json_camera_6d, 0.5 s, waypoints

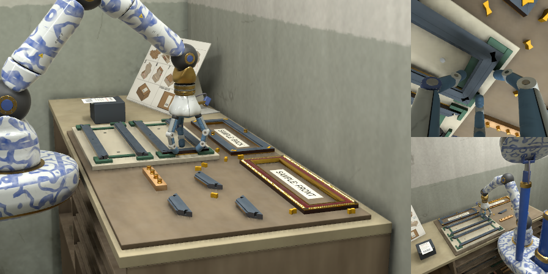R -57 25 1932, 0 97 25, 30 24 -93, 58, tips 0 -36 147, 32 19 147, -32 19 147. Base. Camera 554, 0 -97 -25
{"arm": {"position": [-0.057, 0.025, 1.932], "rotation": [0.955, -0.077, 0.288, 0.298, 0.235, -0.925], "gripper": 0.058, "thumb": [0.000, -0.036, 0.147], "index": [0.032, 0.019, 0.147], "middle": [-0.032, 0.019, 0.147]}, "base": [0.000, 0.000, 0.000]}

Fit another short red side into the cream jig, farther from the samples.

{"arm": {"position": [-0.055, 0.013, 1.917], "rotation": [0.975, -0.059, 0.214, 0.222, 0.240, -0.945], "gripper": 0.055, "thumb": [0.000, -0.035, 0.147], "index": [0.031, 0.017, 0.147], "middle": [-0.031, 0.018, 0.146]}, "base": [0.000, 0.000, 0.000]}
